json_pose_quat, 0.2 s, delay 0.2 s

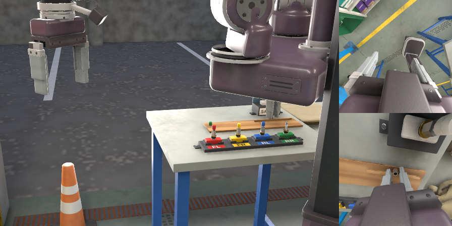R 199 -550 30, 0 -1 -100, -43 -90 1, 24. L 323 431 358, 0 0 -100, 0 -100 0, 94. Base. Camera -262 970 562, 50 -80 -33, -85 -53 1
{"right": {"position": [0.199, -0.550, 0.030], "rotation": [0.004, 0.976, -0.219, 0.000], "gripper": 0.024}, "left": {"position": [0.323, 0.431, 0.358], "rotation": [0.001, -1.000, 0.000, 0.001], "gripper": 0.094}, "base": [0.000, 0.000, 0.000]}

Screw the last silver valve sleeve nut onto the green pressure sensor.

{"right": {"position": [0.198, -0.550, 0.030], "rotation": [0.005, 0.976, -0.219, 0.000], "gripper": 0.000}, "left": {"position": [0.323, 0.432, 0.357], "rotation": [0.000, -1.000, 0.000, 0.000]}}
